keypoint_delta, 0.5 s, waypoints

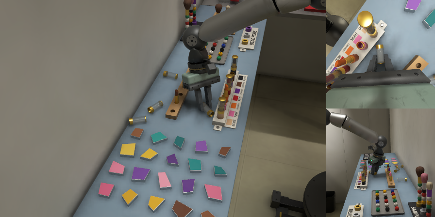R 114 672 809, 15 94 -30, -90 0 -43, 20. Base. Camera 689, -2 64 77, 100 3 0

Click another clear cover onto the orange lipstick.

R563420488393512530435501541 B500500500
